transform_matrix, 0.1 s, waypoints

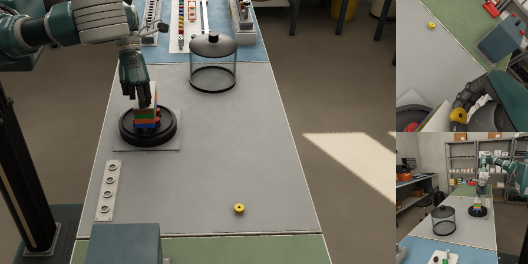R 397 -92 156, 1 0 -100, 24 -97 0, 16, tips 15 31 124, 24 60 126, 6 63 125, -10 40 63, -21 39 56. Base. Camera 536 -1034 832, 1 76 -65, 100 -2 0
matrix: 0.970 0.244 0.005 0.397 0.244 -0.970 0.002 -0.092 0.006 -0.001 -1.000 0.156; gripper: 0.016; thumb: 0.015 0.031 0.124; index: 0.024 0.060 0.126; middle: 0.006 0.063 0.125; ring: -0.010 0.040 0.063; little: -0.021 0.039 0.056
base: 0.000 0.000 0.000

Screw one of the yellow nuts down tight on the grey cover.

matrix: 0.971 -0.239 0.005 0.396 -0.239 -0.971 0.000 -0.094 0.004 -0.001 -1.000 0.155; gripper: 0.001; thumb: 0.017 0.052 0.118; index: 0.022 0.051 0.122; middle: 0.006 0.054 0.121; ring: -0.010 0.040 0.060; little: -0.020 0.040 0.055
base: 0.000 0.000 -0.001
